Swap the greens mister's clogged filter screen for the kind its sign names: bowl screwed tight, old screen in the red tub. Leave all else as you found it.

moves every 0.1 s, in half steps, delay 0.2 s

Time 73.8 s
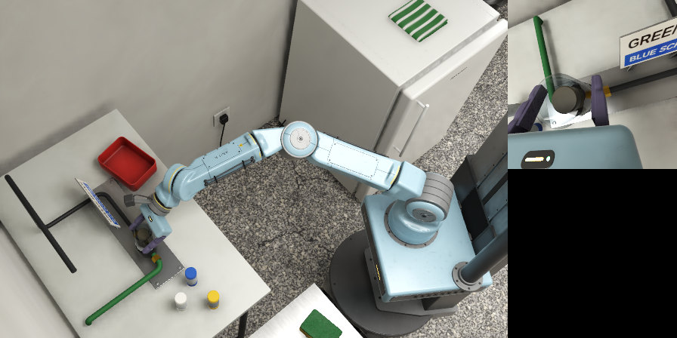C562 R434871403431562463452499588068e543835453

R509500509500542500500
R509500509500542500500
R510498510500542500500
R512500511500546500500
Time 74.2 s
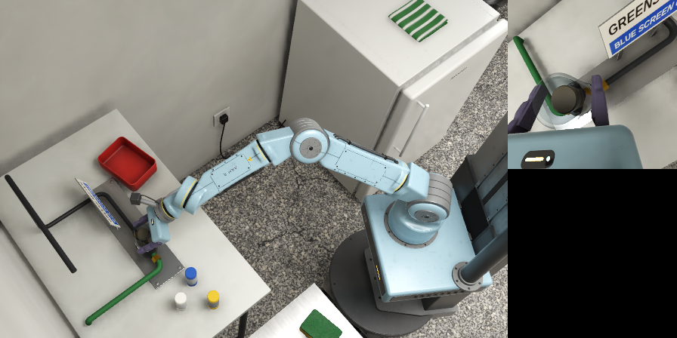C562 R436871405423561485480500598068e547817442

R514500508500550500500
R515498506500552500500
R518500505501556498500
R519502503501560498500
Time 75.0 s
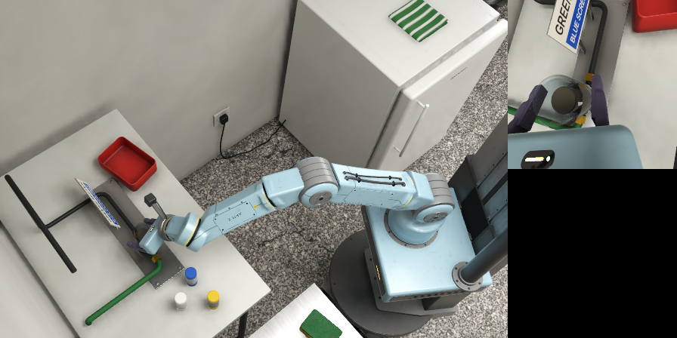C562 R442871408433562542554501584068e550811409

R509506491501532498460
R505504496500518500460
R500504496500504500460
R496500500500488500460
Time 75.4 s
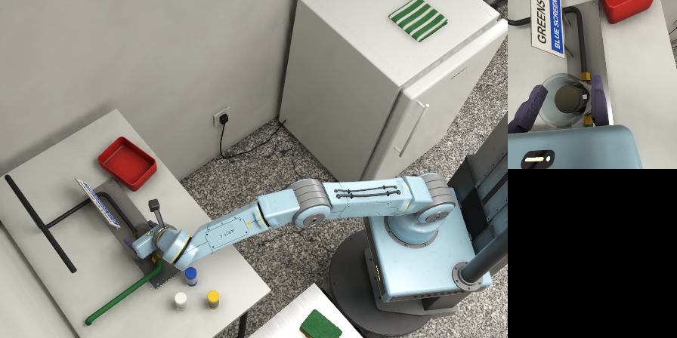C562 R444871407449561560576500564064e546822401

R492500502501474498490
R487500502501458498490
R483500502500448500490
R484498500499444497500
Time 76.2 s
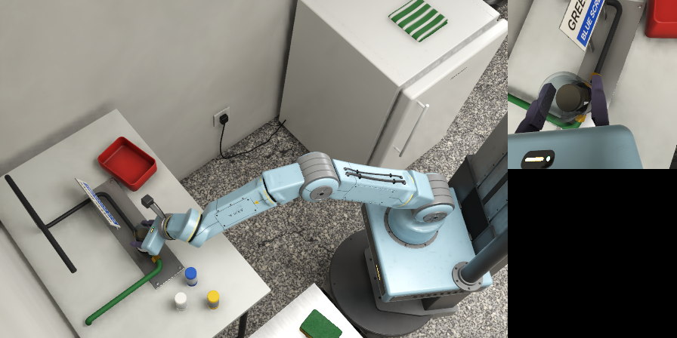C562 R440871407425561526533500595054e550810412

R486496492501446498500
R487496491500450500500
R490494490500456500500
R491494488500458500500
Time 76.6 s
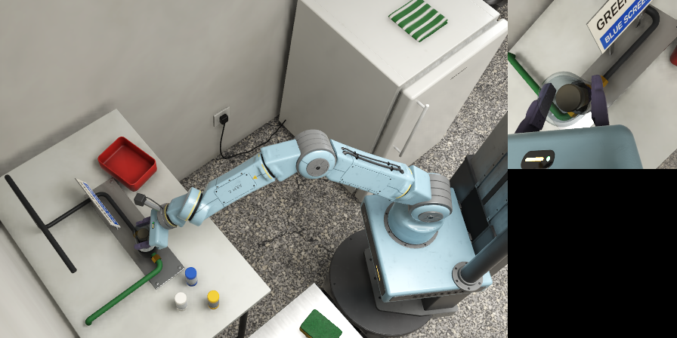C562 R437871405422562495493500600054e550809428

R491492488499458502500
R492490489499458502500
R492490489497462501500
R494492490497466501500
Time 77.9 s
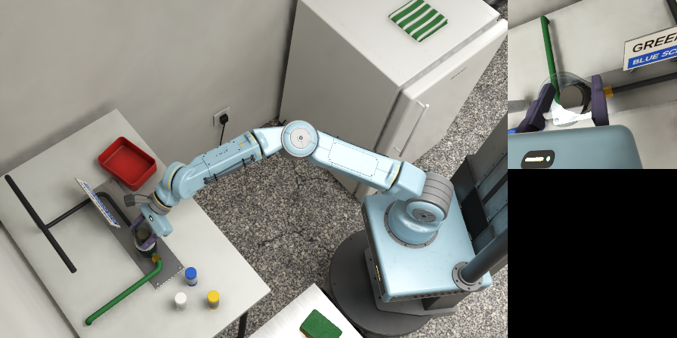C562 R434867402434561457445500584054e544834453

R522410514503530499500
R538428523502538501500
R556466531500538500500
R569506535500534500500
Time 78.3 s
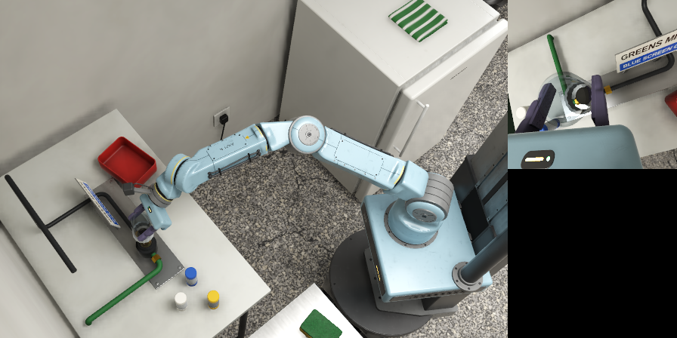C562 R436853403429562467457500590054e548821450

R563530534500530500500
R552536526500524500500
R541540520500520500500
R537542520500518500500
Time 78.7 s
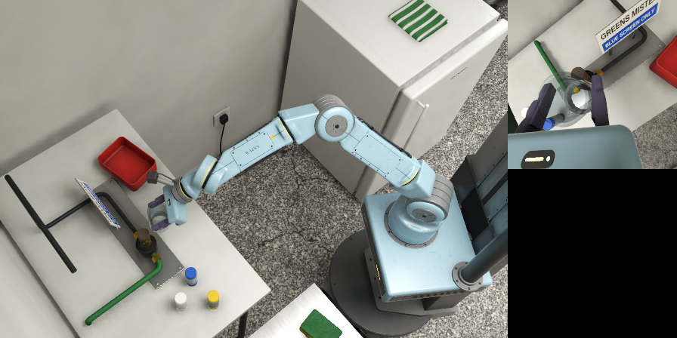C562 R449851410422561486481499598054e561797446

R527542513498516499500e508482452
R519548511499514497500e494504490
R514550512500512500500e486516517
R511556508500512500500e480524521
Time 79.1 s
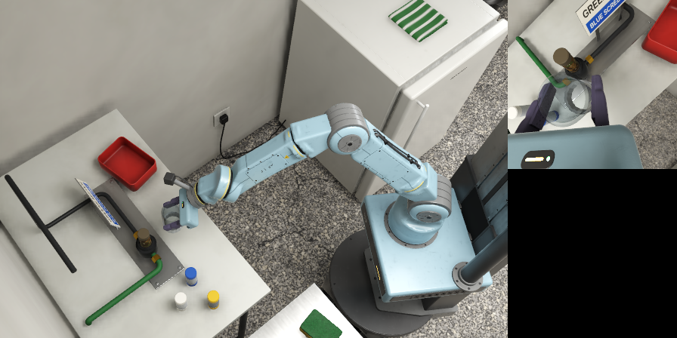C562 R457860414421561495494500600054e566789433

R507576504499512502500e469538520
R504586500500512500500e463548518
R502572501500510500500e466544516
R502550501e476532510
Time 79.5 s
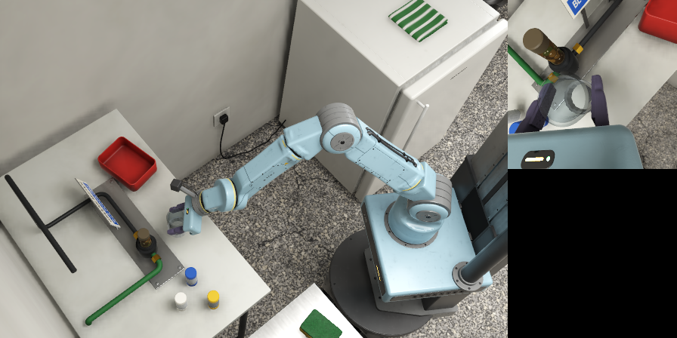C562 R459873416421562503503500600054e561794436

R501536498500502500500
R500522500500502500514
hold
hold
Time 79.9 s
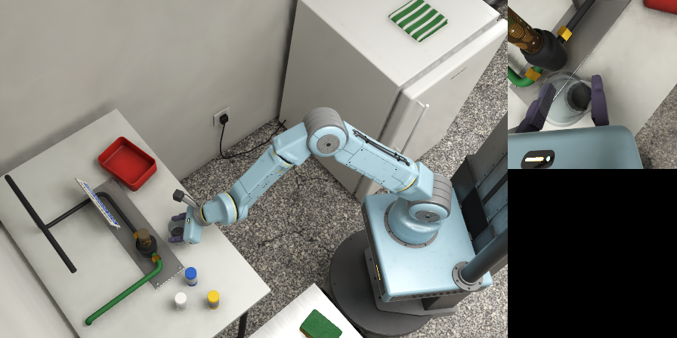C562 R460886416422562506508500600054e556802439

hold
hold
hold
R502488505
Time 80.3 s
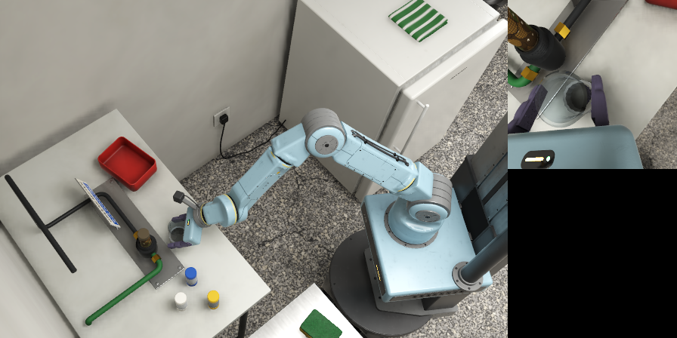C562 R460887416422562507508500600068e555802439

R500472509
R494446503499500502500
R482428490
R465422476501502503500
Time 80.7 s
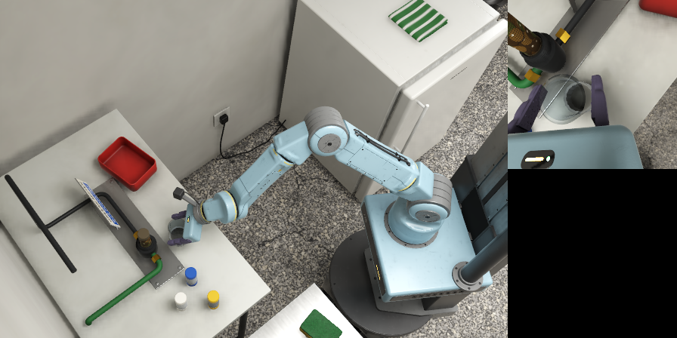C562 R459882417421561507509500600068e556800439

R450428466502504505500
R443442458503504506500
R442452460503504506500
R453468465
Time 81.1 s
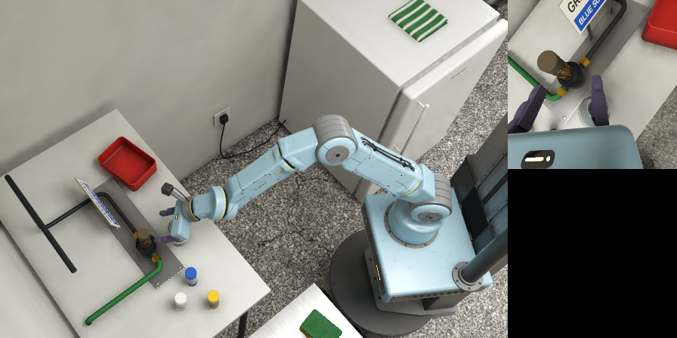C562 R451867411420559508510500599068e559795429

R469480478501502503500
R485490490
hold
hold
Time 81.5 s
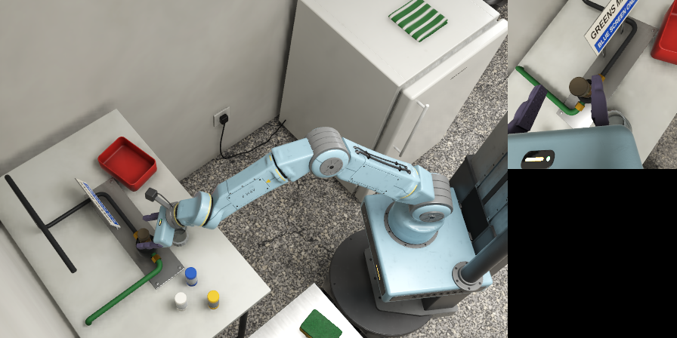C562 R442860405418556511512499599068e555800424

hold
R492512502500500500484
R485528503
R479548497e476538498
R479552493e473542495
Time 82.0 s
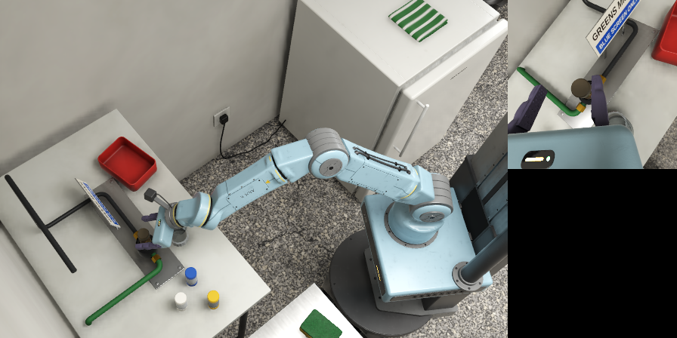C562 R442861405418556511512499599067e555801423

R486542492e481532492
R494524490
R500510491499500502500
hold
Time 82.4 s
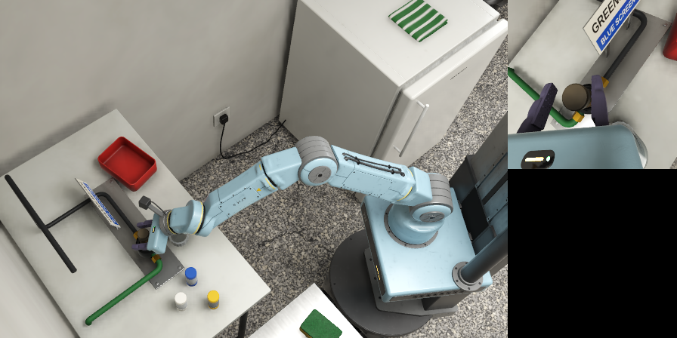C562 R437871404418556511512499599052e550809422

R500500500
hold
R500500500500500500460
R500500500500500500460
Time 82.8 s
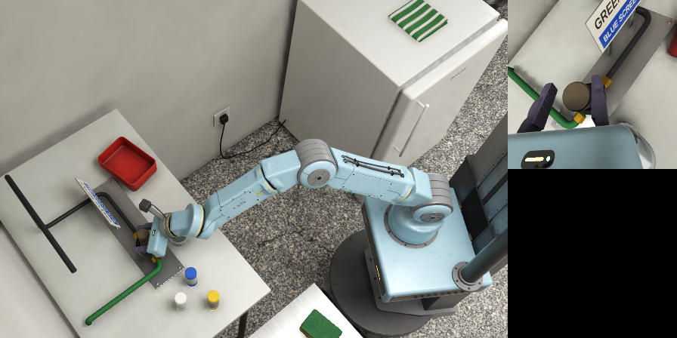C562 R437872403418556511512499599052e549810421

R500500500500500500460
R500500500500500500462
hold
hold
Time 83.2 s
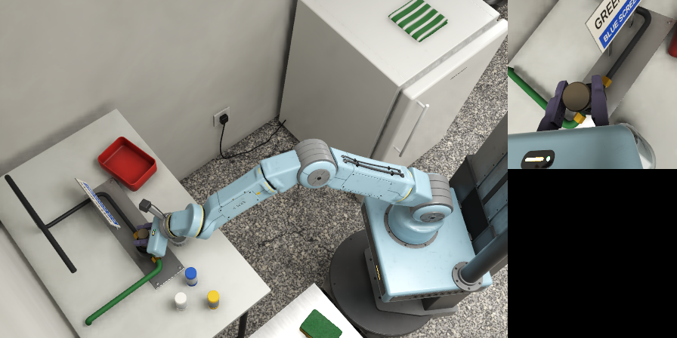C562 R437872403418556511512499599031e549810421

hold
hold
R500482500
R500466504
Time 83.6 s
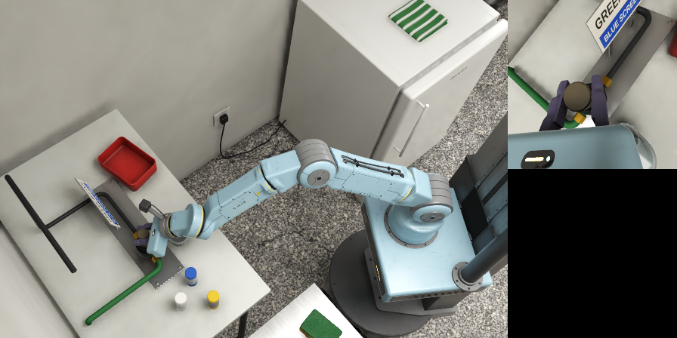C562 R437872403418556510512499599030e549810421

R497452523500502500500
R493454546500504500500
R489480574500504500500
R485500594500504500500
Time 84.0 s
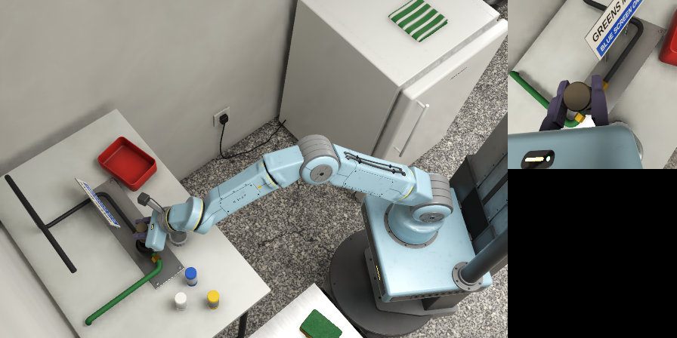C562 R437865406418556512513499599030e551808423

R483510607500506500500
R483510607500506500500
R485510603500506500500
R486510606500506500500
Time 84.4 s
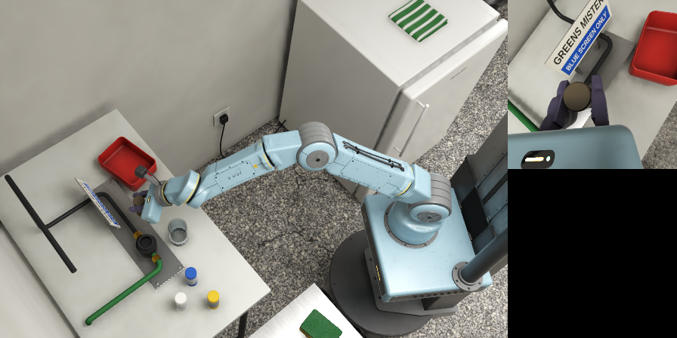C562 R433864427418556515517499599030e550809433

R484510605500506500500
R485510603500506500500
R484510601500504500500
R486508597500504500500
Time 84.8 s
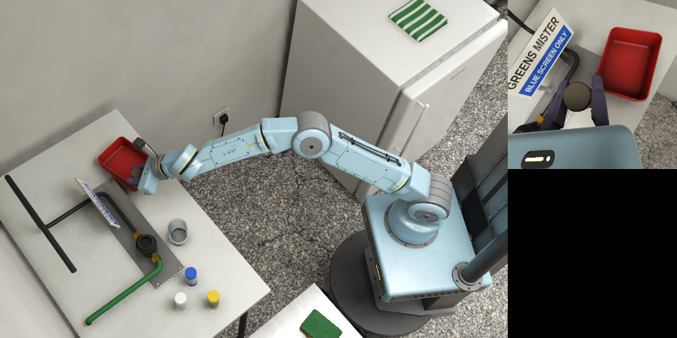C562 R430866449419556518521499598030e549814445

R488506576500504500500
R494504549
R497502523
hold
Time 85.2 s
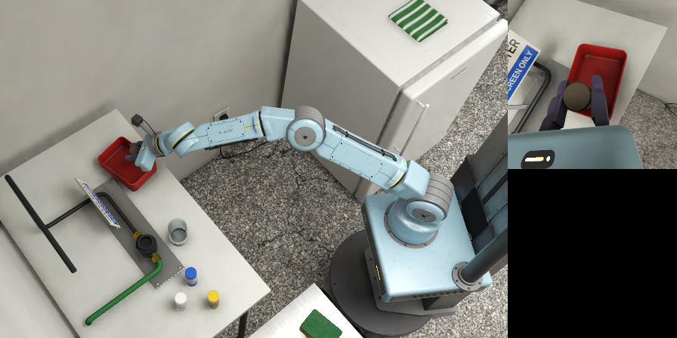C562 R427868467420556521524499597030e548824456

R500500500500502500500
hold
hold
R501506489500498500500
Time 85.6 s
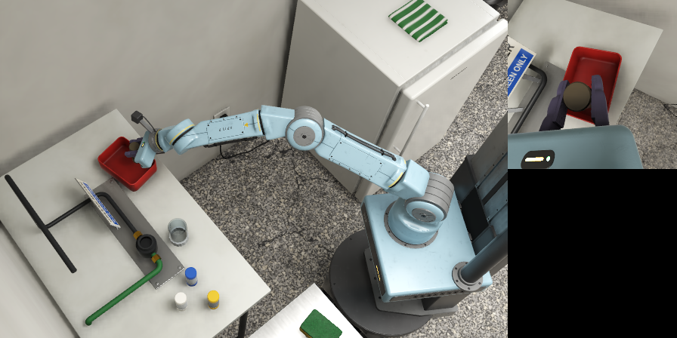C562 R427868469420556521525499597030e548826457

R503516481500496500500
R504540484
R503560495
R501560498
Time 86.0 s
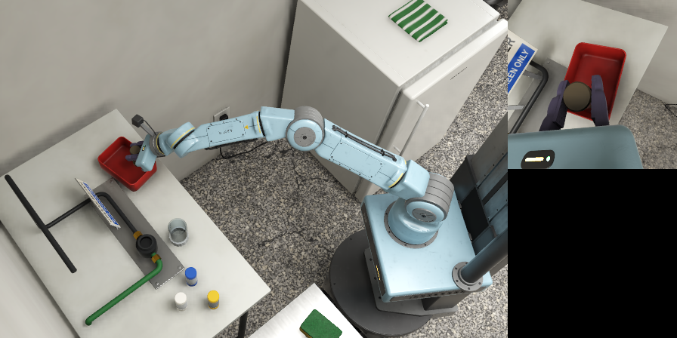C562 R427871467420556520523499597030e548825456

R500544500
R500528500
R500520500500500500516
hold
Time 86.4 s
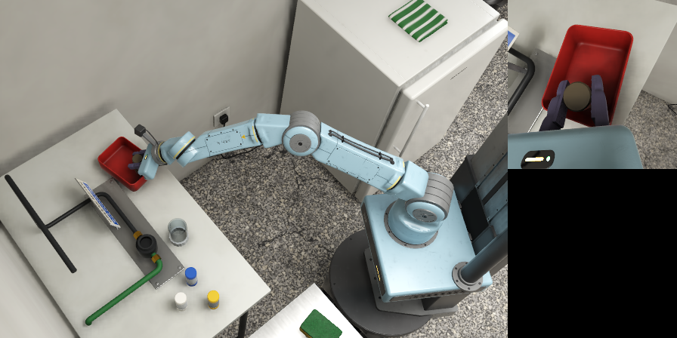C562 R428882467420556520523499597030e546828455

hold
hold
hold
hold
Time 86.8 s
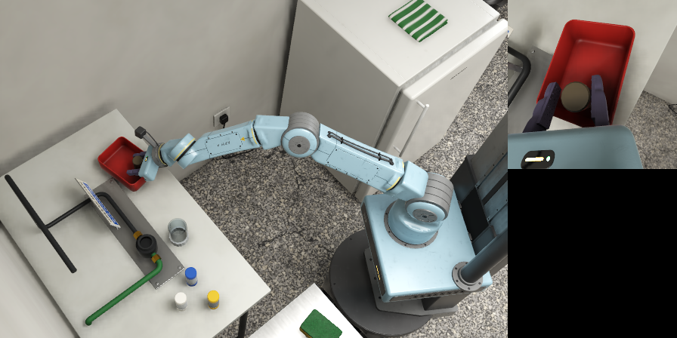C562 R428884467420556520523499597046e545829454

R503486504
R504468505
R512442486500492500500
R520430459500482500500
R534446430500472500500
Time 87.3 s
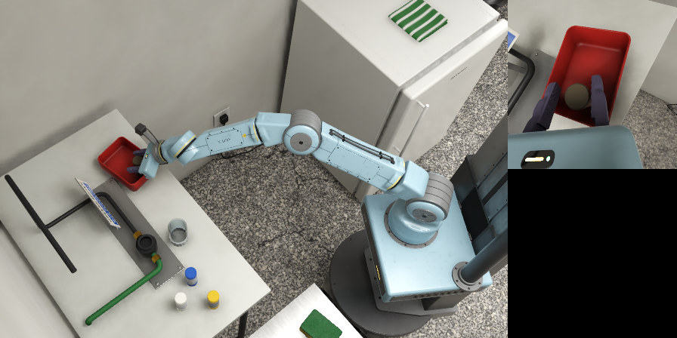C562 R428879467420556519523499597046e546827455

R542474407498466499500
R546494398498462499500
R546500395500460500500
R547504396501462498500
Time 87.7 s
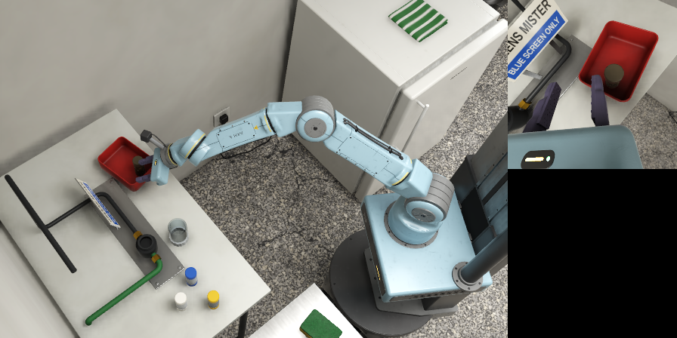C562 R437870448417556498497499600046e555811457

R547504396499462497500
R548504394498460499500
R550506395500460500500
R549506393500462500500
